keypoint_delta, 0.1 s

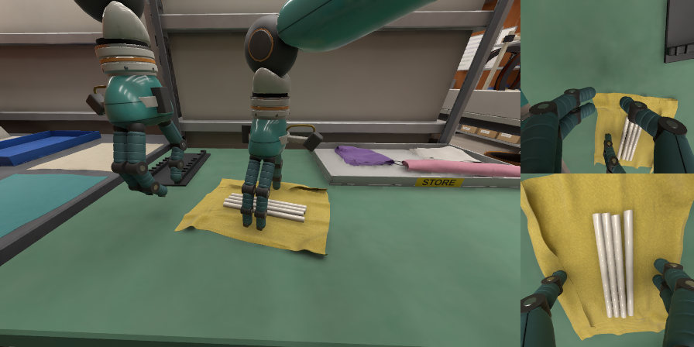R 14 193 298, 0 100 0, -35 0 -94, 113, tips 0 -63 148, 12 67 148, -12 68 148. L -153 138 265, 6 100 -2, 26 0 97, 30, tips 0 25 146, 12 -23 147, -12 -23 147. Base. Head 0 26. Camera 212, 0 44 90, 100 0 0

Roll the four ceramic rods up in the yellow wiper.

R501502501504500510495498487t500492498i500505499m500505499 L500500500499499496501499505t500500500i500500500m500500500 B500500500
